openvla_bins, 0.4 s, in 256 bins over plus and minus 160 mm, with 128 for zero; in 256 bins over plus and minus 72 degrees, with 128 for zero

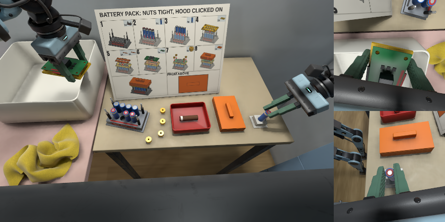R 332 0 499, -70 48 54, -18 -84 52, 17. L -277 -130 480, 0 53 85, -21 83 -51, 69. Base. Head -3 58. Camera 1297, 0 -53 -84

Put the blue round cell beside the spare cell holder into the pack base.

128 120 115 128 128 128 24 128 128 128 128 128 128 141 128 128 128 128 128
